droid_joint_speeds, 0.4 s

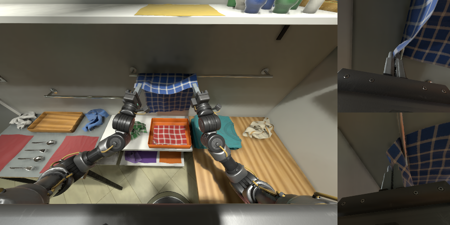R joints 17 13 -35 121 26 -28 -90, 609 -131 461, 95 20 23, 24 0 -97, 2. L joints 28 27 -55 121 44 -30 99, 611 148 461, 95 -21 23, 24 0 -97, 2. Torso joints 914. Base. Head 0 49. Camera 128 0 807, 66 0 -75, 0 -100 0

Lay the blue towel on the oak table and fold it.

[0.15, -0.12, 0.06, 0.33, 0.07, -0.48, -0.25, 1.00, 0.15, -0.06, 0.09, 0.35, 0.09, -0.45, -0.29, 1.00, 0.001, 0.000, 0.000, 0.000, 0.00, 0.00]
